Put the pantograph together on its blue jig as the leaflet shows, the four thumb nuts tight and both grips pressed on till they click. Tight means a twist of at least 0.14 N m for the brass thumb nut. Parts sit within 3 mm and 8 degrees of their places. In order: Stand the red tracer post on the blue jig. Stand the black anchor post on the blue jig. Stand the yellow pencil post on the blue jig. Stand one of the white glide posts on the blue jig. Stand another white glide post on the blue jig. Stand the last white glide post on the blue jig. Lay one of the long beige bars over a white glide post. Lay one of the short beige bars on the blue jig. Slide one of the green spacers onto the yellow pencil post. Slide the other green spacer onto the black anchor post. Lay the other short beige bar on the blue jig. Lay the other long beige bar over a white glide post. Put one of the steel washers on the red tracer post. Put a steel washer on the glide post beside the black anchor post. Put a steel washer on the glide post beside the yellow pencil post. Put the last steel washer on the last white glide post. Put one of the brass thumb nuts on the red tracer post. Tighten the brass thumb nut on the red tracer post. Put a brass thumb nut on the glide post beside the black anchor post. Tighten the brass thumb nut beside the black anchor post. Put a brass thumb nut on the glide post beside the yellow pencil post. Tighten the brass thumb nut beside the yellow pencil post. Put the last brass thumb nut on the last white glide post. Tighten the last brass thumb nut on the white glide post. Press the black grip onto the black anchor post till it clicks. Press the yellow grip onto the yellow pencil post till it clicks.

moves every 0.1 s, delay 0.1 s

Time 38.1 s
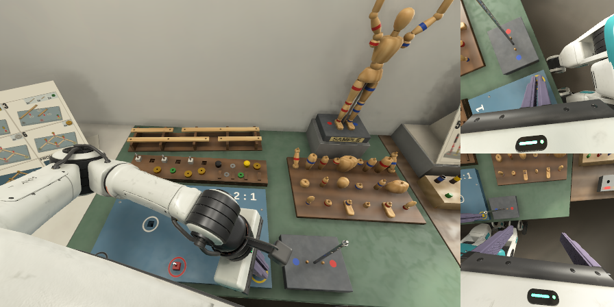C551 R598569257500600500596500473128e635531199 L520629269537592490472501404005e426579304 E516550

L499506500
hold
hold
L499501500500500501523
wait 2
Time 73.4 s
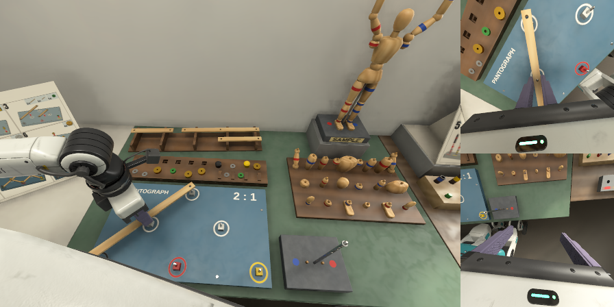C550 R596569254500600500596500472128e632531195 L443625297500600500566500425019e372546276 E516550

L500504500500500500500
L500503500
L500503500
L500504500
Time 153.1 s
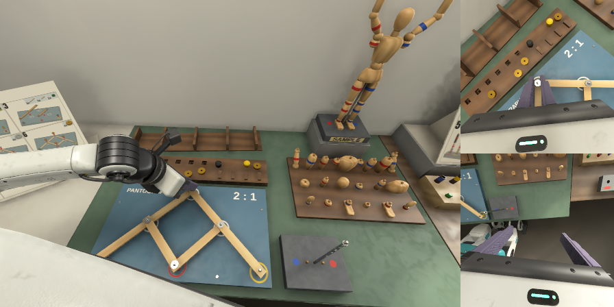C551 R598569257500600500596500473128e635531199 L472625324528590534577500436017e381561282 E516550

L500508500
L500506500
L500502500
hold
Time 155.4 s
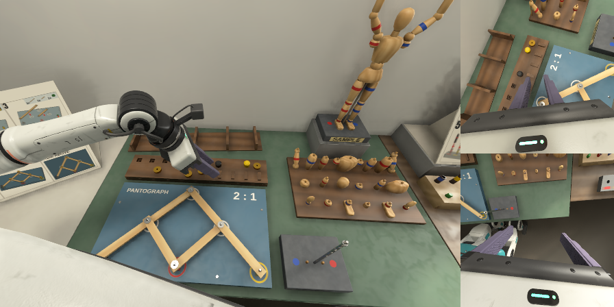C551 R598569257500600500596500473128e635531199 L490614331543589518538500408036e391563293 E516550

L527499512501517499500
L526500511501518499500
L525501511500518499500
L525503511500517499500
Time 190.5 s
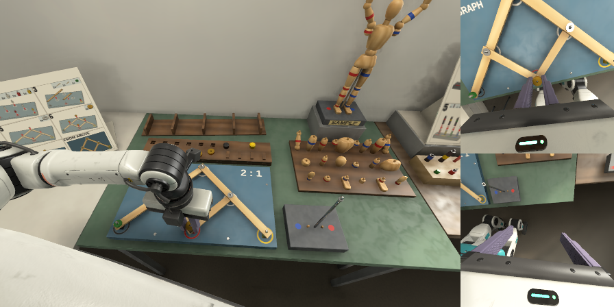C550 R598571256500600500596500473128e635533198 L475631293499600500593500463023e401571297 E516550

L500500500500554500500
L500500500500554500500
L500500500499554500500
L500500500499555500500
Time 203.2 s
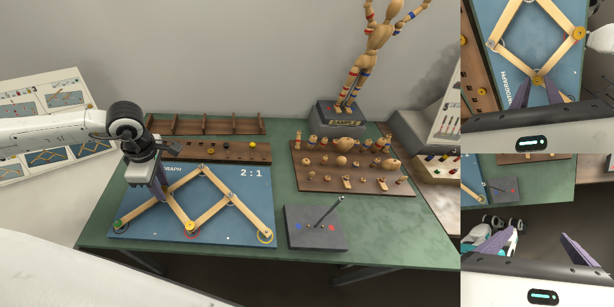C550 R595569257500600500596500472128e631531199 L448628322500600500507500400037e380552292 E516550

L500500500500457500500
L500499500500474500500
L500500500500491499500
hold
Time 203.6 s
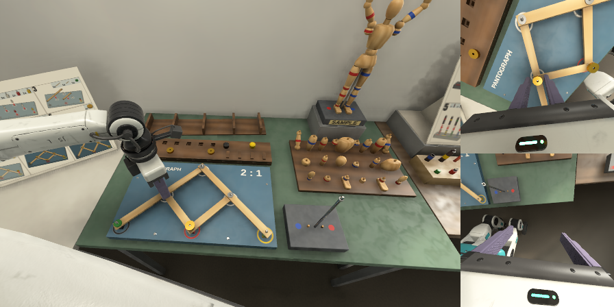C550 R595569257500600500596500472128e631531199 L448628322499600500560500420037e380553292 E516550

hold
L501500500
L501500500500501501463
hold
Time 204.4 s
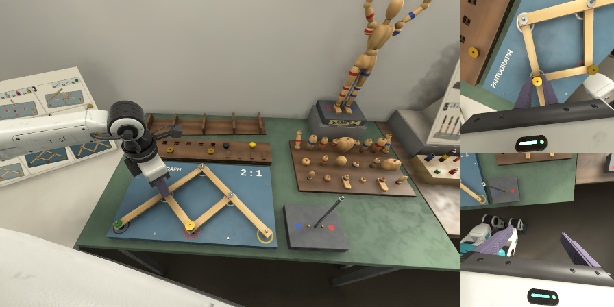C550 R595569257500600500596500472128e631531199 L449628322500600500561500420023e381553292 E516550

L500500500500542500500
L500500500500551500500
L500500500500552500500
L500500500500553500500e499494501
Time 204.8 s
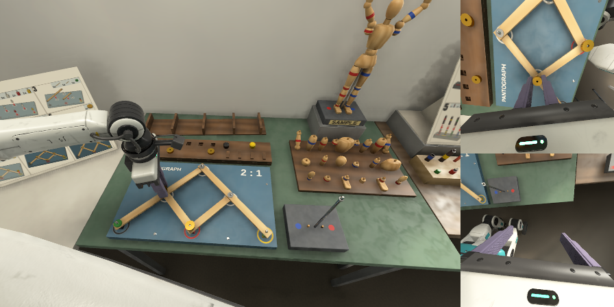C550 R595569257500600500596500472128e631531199 L449628322499600500502500400023e380552292 E516550

L500500500499553500500
L500500500499552500500
L500500500500552500500
L500500500500553500500
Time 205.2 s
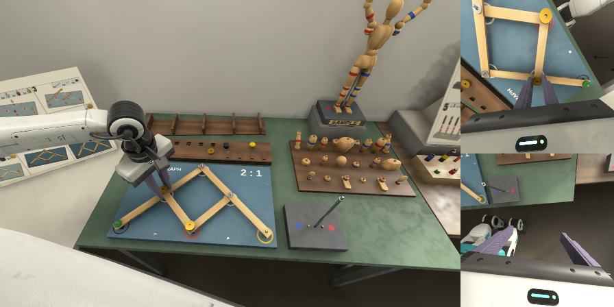C550 R595569257500600500596500472128e631531199 L449628322500600500430500429023e380551292 E516550

L500500500500553500500
L500500500500552500500
L500500500500552500500
L500500500500553500500
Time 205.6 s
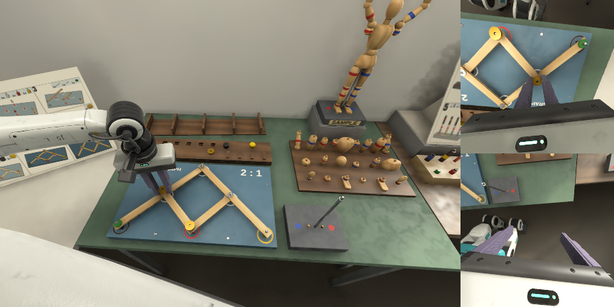C550 R595569257500600500596500472128e631531199 L449628322500600500400500502023e380550292 E516550

L500500500500553500500e501495502
L500500500500553500500
L500500500500549500500
L500500500500530501500
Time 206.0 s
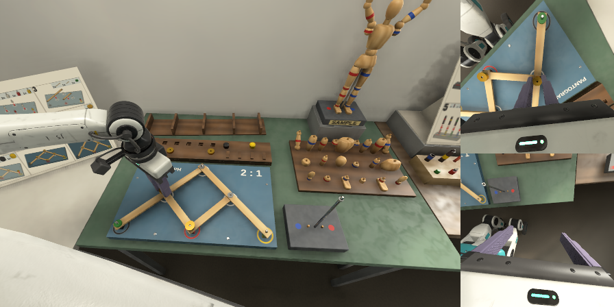C550 R595569257500600500596500472128e631531199 L449629322500600500432500573023e380549293 E516550

hold
L500500500500502500500
hold
hold
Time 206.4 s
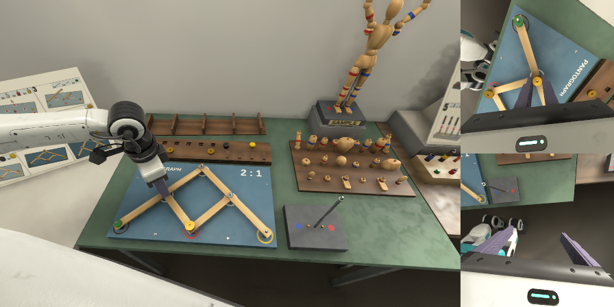C550 R595569257500600500596500472128e631531199 L449629322500600500446500584023e381549293 E516550

L500500500500499500514
L500500500500499500512
L500500500500500500500
hold
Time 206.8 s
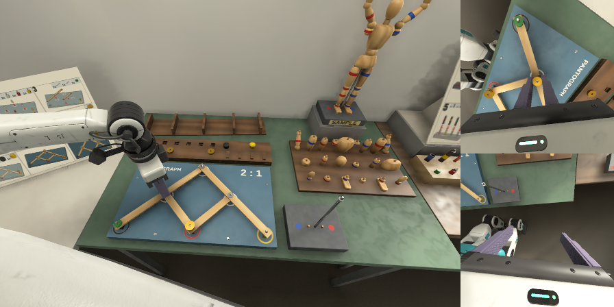C550 R595569257500600500596500472128e631531199 L449629322500600500445500584023e380549293 E516550

hold
hold
L500500500500496500500
L500500500500477500500
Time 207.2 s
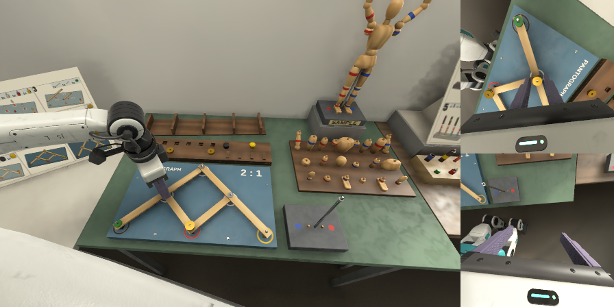C550 R595569257500600500596500472128e631531199 L449629322500600500446500584035e381549293 E516550

L500500500500457500500
L500500500500448500500
L500500500500446500500
L500500500500445500500
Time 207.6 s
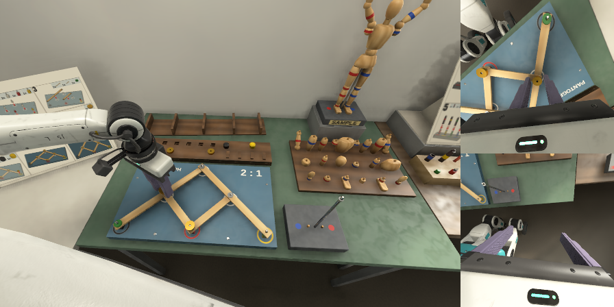C550 R595569257500600500596500472128e631531199 L449629322500600500406500534035e380550293 E516550

L500500500500445500500e500500500
L500500500500446500500
L500500500500446500500
L500501499500446500500
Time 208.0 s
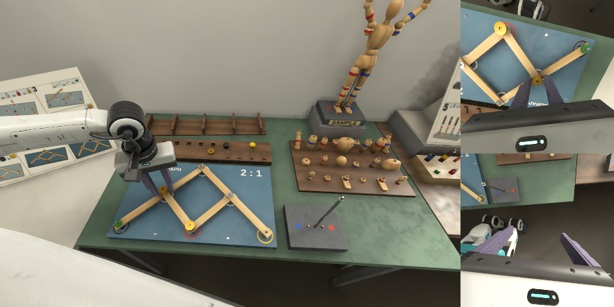C550 R595569257500600500596500472128e631532199 L449629322500600500408500462035e380550293 E516550

L500500500500446500500
L500500500500446500500
L500500500501445500500
L500500500500445500500e500500500
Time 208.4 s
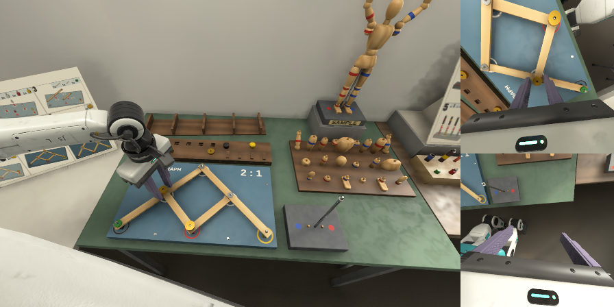C550 R595569257500600500596500472128e631532199 L449629322500600500466500406035e380552292 E516550

L500500500500446500500
L500500501500446500500
L500500500500446500500
L500500500500446500500
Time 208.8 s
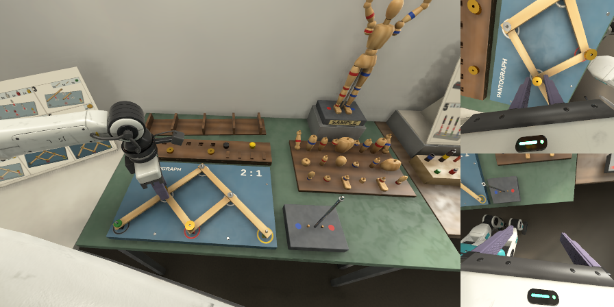C550 R595569257500600500596500472128e631531199 L449629322500600500547500412035e380552292 E516550

L500500499501446500500
L500500500501446500500
L500500500500446500500e500500500
L500500500500445500500
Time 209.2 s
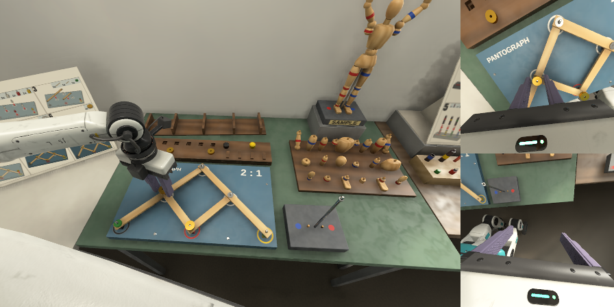C550 R595569257500600500596500472128e631531199 L448629322500600500597500475035e380554291 E516550

L501500500500445500500
L501500500500446500500
L500500500500446500500
L499500500500446500500
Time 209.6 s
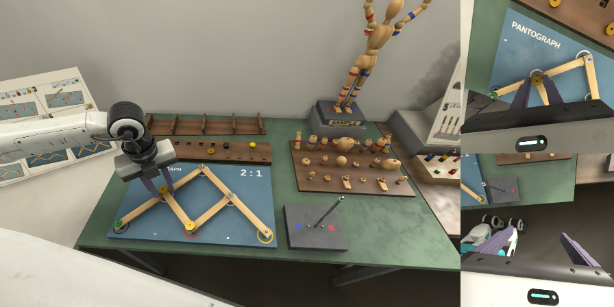C550 R595569257500600500596500472128e631532199 L449629322500600500583500555035e381555291 E516550

L500500500500446500500
L500500500500446500500e501501500
L500500500500450500500
L499500500500469500500
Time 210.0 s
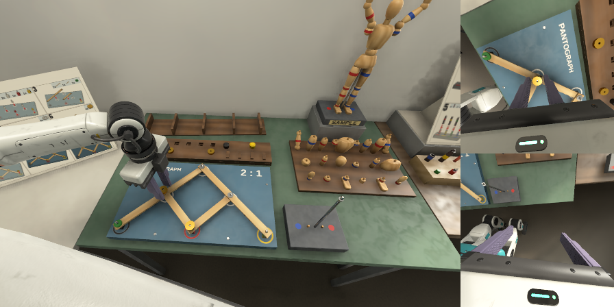C550 R595569257500600500596500472128e631531198 L449629322500600500516500599035e381556290 E516550

L500500500500489500500
L500500500
L500500500500500500465
hold
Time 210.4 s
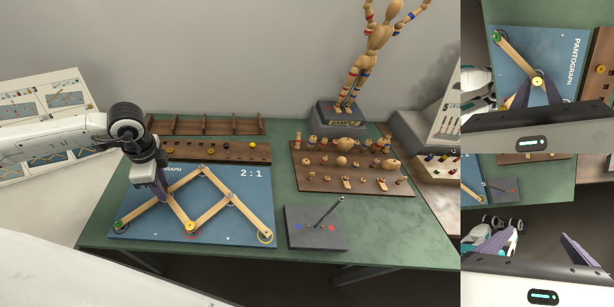C550 R598571256500600500596500473128e635533198 L451630319500600500486500599035e384558287 E516550

hold
hold
hold
hold
L500500500500504500500
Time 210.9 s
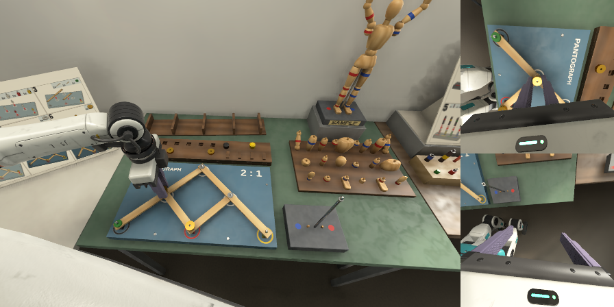C550 R598571256500600500596500473128e635533198 L451630320500600500486500599024e384558287 E516550

L500500500500524500500
L500500500500544500500
L500500500500552500500
L500500500500554500500
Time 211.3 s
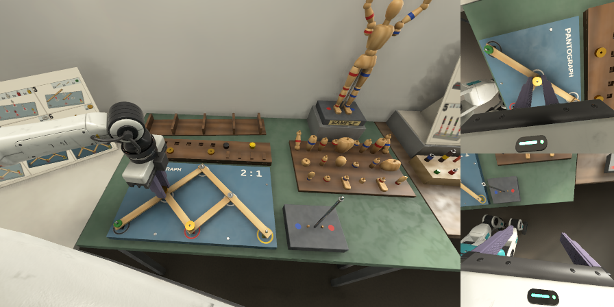C550 R598571256500600500596500473128e635533198 L451630320500600500521500598024e384558287 E516550

L500500500500555500500
L500500500500555500500
L500500500500554500500e500493503
L500500500500554500500
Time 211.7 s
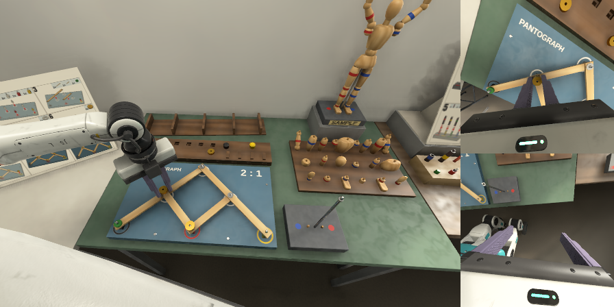C550 R598571256500600500596500473128e635533198 L451630320500600500587500550024e384557287 E516550

L500500500500554500500
L500500500500555500500
L500500500500555500500
L500500500500554500500
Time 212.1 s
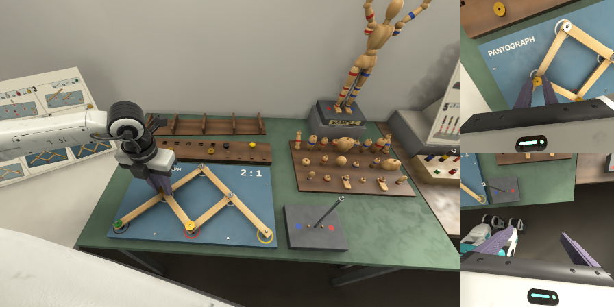C550 R595569257500600500596500472128e631531199 L449629322500600500591500458024e380553292 E516550

L500500500500554500500
L500500500500555500500
L500500500500555500500
L500500500500554500500
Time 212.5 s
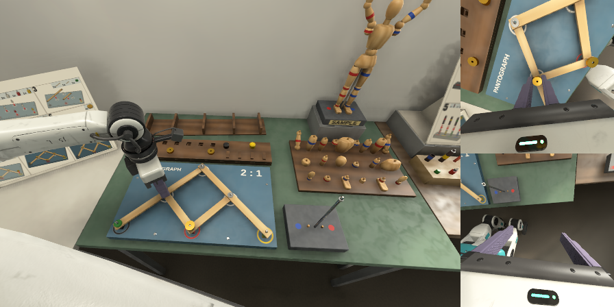C550 R595569257500600500596500472128e631531199 L449629322500600500530500405024e380553292 E516550

L500500500500554500500
L500500500500555500500e500494502
L500500500500555500500
L500500500500554500500
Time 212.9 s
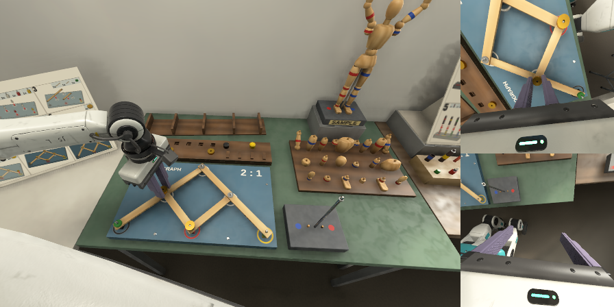C550 R595569257500600500596500472128e631532199 L449629322500600500459500409024e380551292 E516550

L500500500500554500500
L500500500500554500500
L500500500500555500500
L500500500500555500500
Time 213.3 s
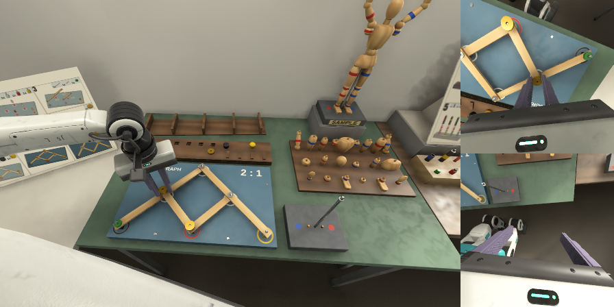C550 R595569257500600500596500472128e631531199 L449629322500600500405500469024e380550292 E516550

L500500500500554500500
L500500500500554501500
L500500500500554501500e501494503
L500500500500551500500
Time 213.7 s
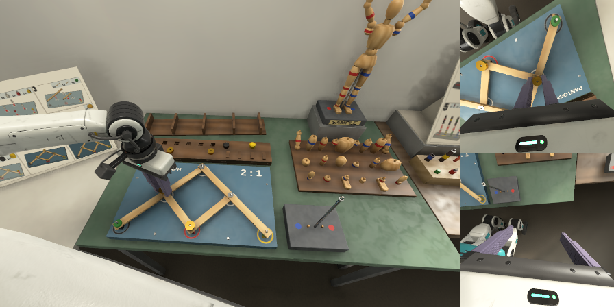C550 R595569257500600500596500472128e631531199 L449629322500600500413500550024e380550293 E516550

L500500500500532500500
hold
hold
hold
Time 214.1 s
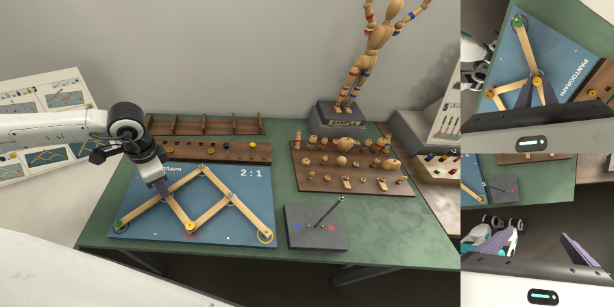C550 R595569257500600500596500472128e631532199 L449629322500600500447500585024e381548293 E516550

L500500500500500500515
L500500500500500500512
hold
hold
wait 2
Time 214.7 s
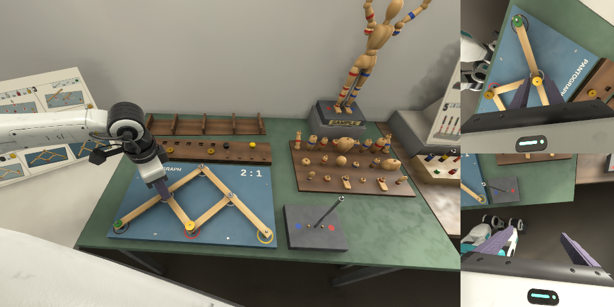C550 R595569257500600500596500472128e631532199 L449629322500600500447500585039e380548293 E516550

L500500500500488500500
L500500500500466500500
L500500500500450500500
L500500500500446500500
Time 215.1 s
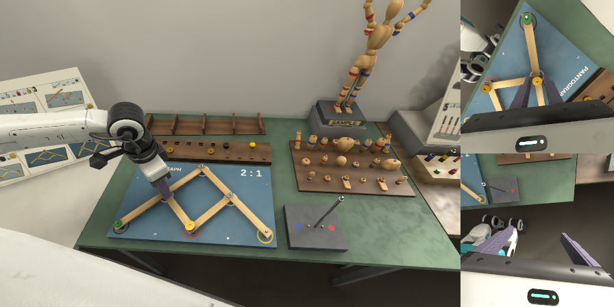C550 R595569257500600500596500472128e631532199 L449629322500600500421499562036e381549293 E516550

L500500500500446500500
L500500500500446499500
L500500500500446499500
L500500500500446500500
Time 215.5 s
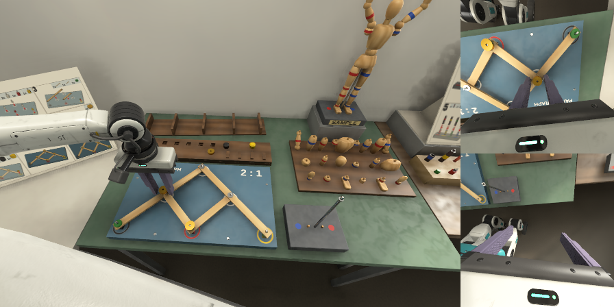C550 R595569257500600500596500472128e631532199 L449629322500600500401500483036e380550292 E516550

L500500500500445500500
L500500500500445500500e500500500
L500500500500446500500
L501500501500446500500
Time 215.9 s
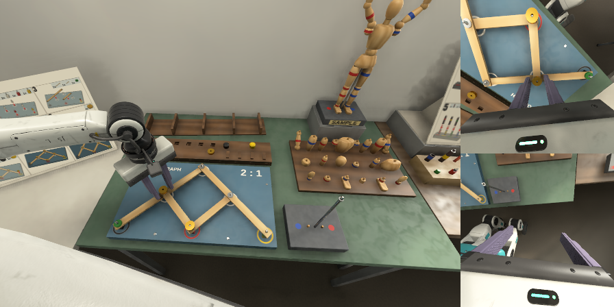C550 R595569257500600500596500472128e631531199 L448629322500600500446500416036e380551292 E516550

L500500500500446500500
L500500500500446500500
L500500499500446500500
L500500500501446500500
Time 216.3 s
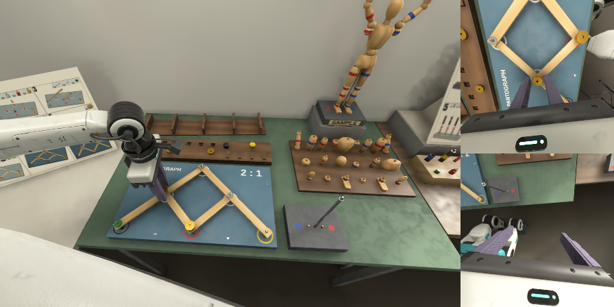C550 R595569257500600500596500472128e631531199 L449629322500600500516500401036e380552292 E516550

L500500500500446500500e500500500
L500500500500445500500
L500500500500445500500
L501500500500446500500
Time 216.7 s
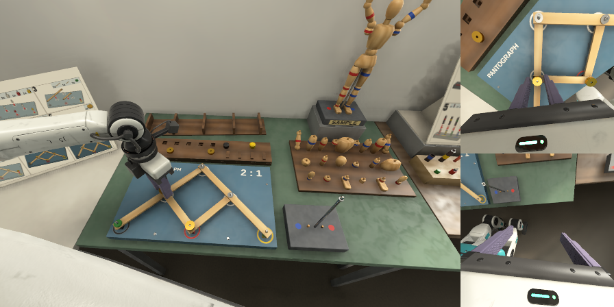C550 R595569257500600500596500472128e631531199 L448629322500600500589500455036e380553291 E516550

L500500500500446500500
L500500500500446500500
L500500500500446500500
L500500500500446500500e501501500
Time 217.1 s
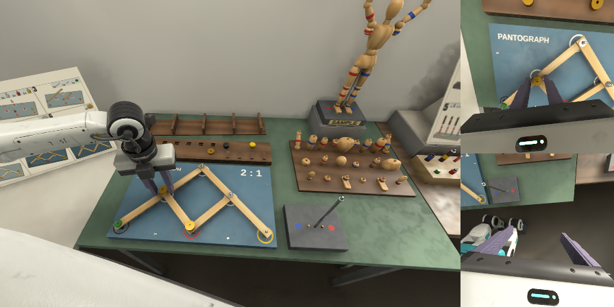C550 R595569257500600500596500472128e631531199 L449629322500600500597500526036e380555291 E516550

L500500500500446501500
L500500500500445501500
L500500500500445500500
L500500500501446500500
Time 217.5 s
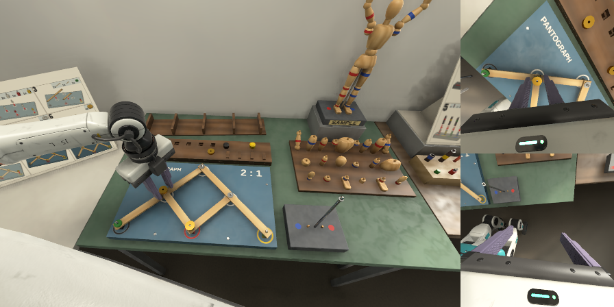C550 R595569257500600500596500472128e631532199 L449629322500600500546500589036e381556291 E516550

L499500500500459500500
L500500500500480500500
hold
hold
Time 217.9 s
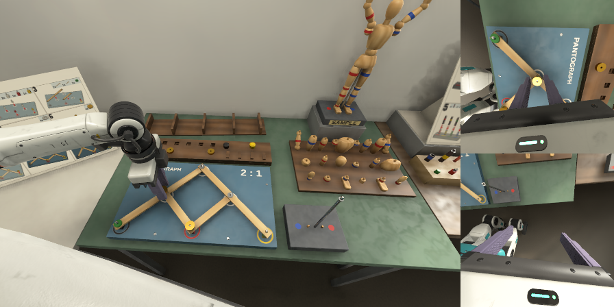C550 R595569257500600500596500472128e631531199 L449629322500600500488500599036e381557290 E516550

L500500500500501500464
hold
hold
hold
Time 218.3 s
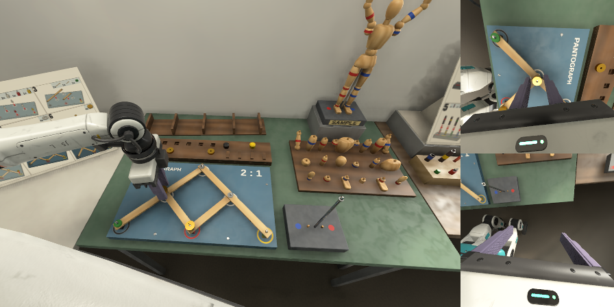C550 R595569257500600500596500472128e631531199 L449629322500600500489500599036e381557290 E516550

hold
hold
L500500500500512500500
L500500500500534500500e500495502
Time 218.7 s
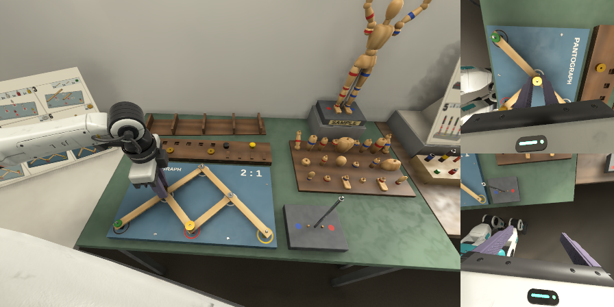C550 R595569257500600500596500472128e631531199 L449629322500600500489500599024e381557290 E516550

L500500500500550500500
L500500500500554500500
L500500500500554500500
L500500500500554500500
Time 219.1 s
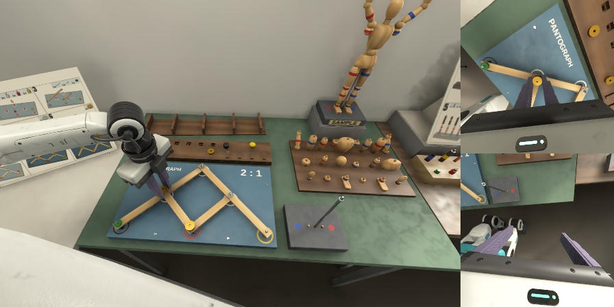C550 R595569257500600500596500472128e631531199 L449629322500600500552500585024e381556291 E516550

L500500500500555500500
L500500500500555500500
L500500500500554500500
L500500500500554500500e500494502
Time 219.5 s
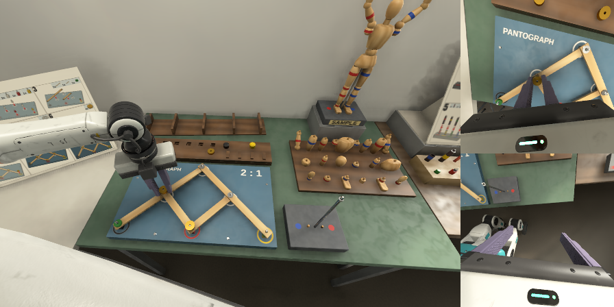C550 R595569257500600500596500472128e631531199 L449629322500600500598500519024e381555291 E516550

L500500500500555500500
L500500500500555500500
L500500500500554500500
L500500500500554500500
